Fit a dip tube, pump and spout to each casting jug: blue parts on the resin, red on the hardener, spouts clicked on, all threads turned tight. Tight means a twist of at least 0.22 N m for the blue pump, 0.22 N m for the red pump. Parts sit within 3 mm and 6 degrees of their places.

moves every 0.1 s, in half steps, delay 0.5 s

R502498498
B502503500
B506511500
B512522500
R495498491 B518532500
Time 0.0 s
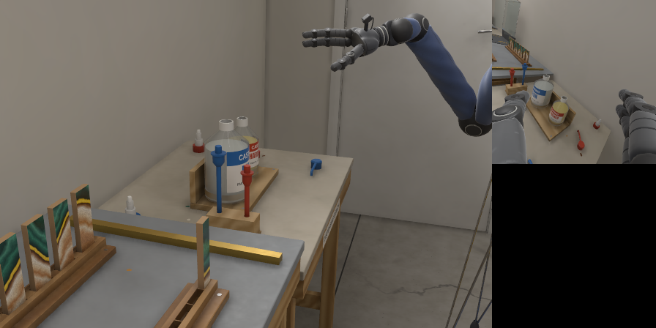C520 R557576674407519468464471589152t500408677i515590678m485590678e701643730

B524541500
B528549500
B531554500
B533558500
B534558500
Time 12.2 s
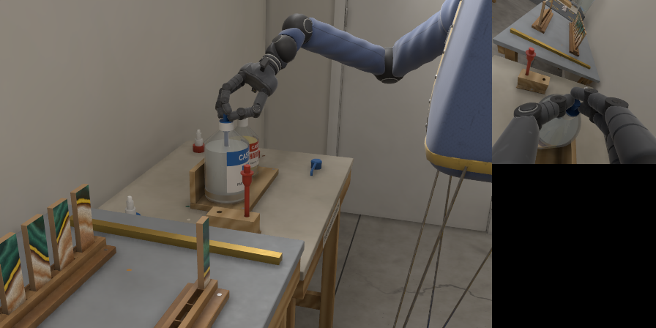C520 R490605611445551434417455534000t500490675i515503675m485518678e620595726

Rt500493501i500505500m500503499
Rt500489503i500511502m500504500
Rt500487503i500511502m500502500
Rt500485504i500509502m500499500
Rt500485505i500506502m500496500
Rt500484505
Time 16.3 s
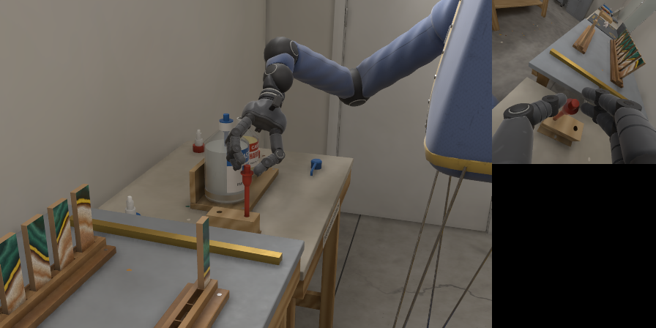C520 R502620558473558423408460502024t500476676i515523678m485523677e588609703

Rt500505500i500495500
Rt500505500i500495500
Rt500505500i500495500
Rt500501500i500499500m500499500
Rt500503498i500498498m500494498
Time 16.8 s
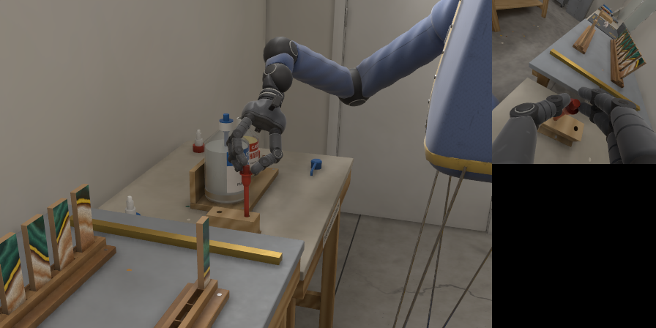C520 R502620558473558423408461502011t500484677i515515678m485518678e587608703

Rt500507496i500496497m500491497
R502494498t500509495i500494497m500490496
R502476498t500507497i500497499m500492498
R502454498t500503499i500501501m500494499
R501432496t500501500m500495499
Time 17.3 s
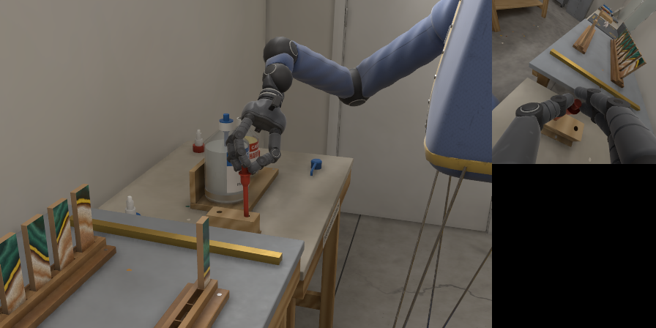C520 R502620559473558423408461502005t500488677i515509678m485521679e587608703

R502420498500500500500i500502501
R507422503500502500500
R516432514500504500500t500503499
R533440536500508500500
R547444558500512500500
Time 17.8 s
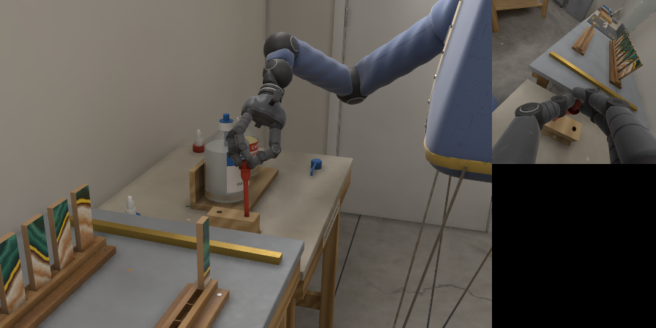C520 R502616559473558423408460502000t500490676i515506676m485520678e585606704

R553448575500514500500t500504498i500499500m500494498
R549450586500514500500t500505498m500493498
R538450594500516500500t500506497i500498499m500492497
R528448597500518500500t500507497i500497499m500491497e597442571
R520448598500520500500t500508497
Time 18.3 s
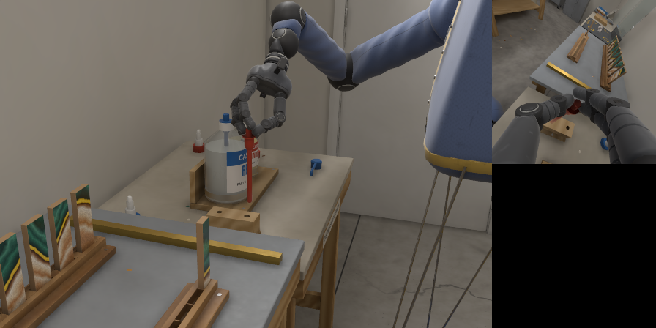C520 R507596564469558425408460507002t500489676i515507677m485520678e585594712

R514448599500520500500t500508497i500497499m500490497
R508450598500520500500
R502452599500520500500i500497499m500489496
R496452600498520500500t500506497i500499499m500490496
R490454600498520500500t500505498m500491497
